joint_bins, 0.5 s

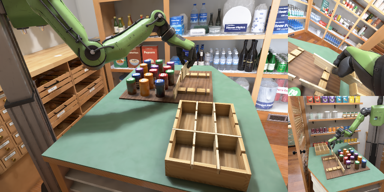R joints 19 29 94 -82 49, 569 -410 1044, 12 -2 -99, 65 -76 9, 0, tips 16 39 124, 23 54 126, 5 53 125, -10 41 58. Torso joints 868. Base. Camera 63 -989 1293, 39 80 -46, 87 -48 -8

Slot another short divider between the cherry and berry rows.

128 133 122 128 140 0 128 128 128 128 128 128 128 128 128 128 128 128 128 128 128 128
